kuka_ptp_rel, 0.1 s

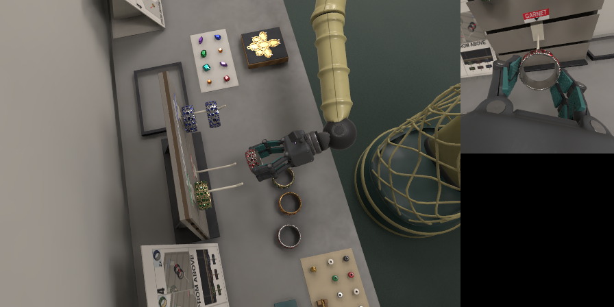R joints 59 45 93 111 -11 75 122, 832 -181 112, 94 -16 -31, -29 -86 -42, 68. Torso joints 780. Base. Camera 994 88 1063, -10 -32 -94, -91 41 -4

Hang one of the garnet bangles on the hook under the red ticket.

PTP_REL {A1 -0.18, A2 -0.19, A3 -0.26, A4 -0.96, A5 -2.52, A6 -0.48, A7 0.97}
GRIP(61.2)
